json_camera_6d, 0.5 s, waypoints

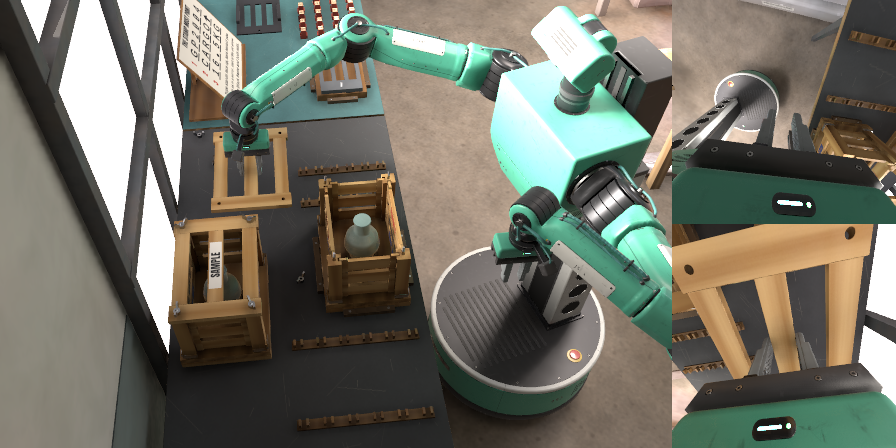R -220 -139 1795, 1 63 78, -100 8 -5, 33. L 371 107 1455, 1 64 77, -100 8 -6, 24. Base. Camera 1472, -2 -63 -77
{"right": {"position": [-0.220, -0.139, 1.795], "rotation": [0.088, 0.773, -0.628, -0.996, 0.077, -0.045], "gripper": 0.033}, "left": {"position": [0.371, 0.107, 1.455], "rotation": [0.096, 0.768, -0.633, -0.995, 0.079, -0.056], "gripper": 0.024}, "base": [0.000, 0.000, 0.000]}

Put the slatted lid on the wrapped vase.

{"right": {"position": [-0.171, -0.151, 1.699], "rotation": [0.095, 0.774, -0.626, -0.995, 0.087, -0.043], "gripper": 0.000}, "left": {"position": [0.372, 0.107, 1.455], "rotation": [0.097, 0.768, -0.634, -0.995, 0.078, -0.057], "gripper": 0.024}, "base": [0.000, 0.000, 0.000]}
